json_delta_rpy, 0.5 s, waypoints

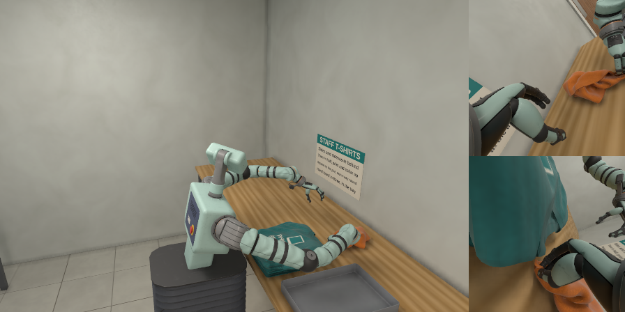R 653 -128 20, 26 15 -95, -17 98 10, 1, tips 14 36 102, 17 49 104, 4 50 104. L 682 121 176, 25 -18 -95, -79 54 -31, 52, tips 13 -7 104, 18 -72 105, 4 -72 105. Base. Camera -208 -1281 960, 27 91 -31, 96 -29 -1

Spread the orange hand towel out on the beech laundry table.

{"right": {"position": {"x": 14.9, "y": 5.7, "z": 48.1}, "rotation": {"roll": 2.4, "pitch": 2.9, "yaw": -3.5}, "grip": 0.00, "thumb": {"thumb_x": 1.2, "thumb_y": 15.0, "thumb_z": -7.1}, "index": {"index_x": 0.2, "index_y": -10.7, "index_z": -4.4}, "middle": {"middle_x": 0.0, "middle_y": -5.0, "middle_z": -2.0}}, "left": {"position": {"x": -0.2, "y": 0.3, "z": 0.5}, "thumb": {"thumb_x": 0.3, "thumb_y": -0.4, "thumb_z": 0.0}, "index": {"index_x": -0.1, "index_y": 0.2, "index_z": 0.0}, "middle": {"middle_x": 0.0, "middle_y": 0.2, "middle_z": 0.0}}}
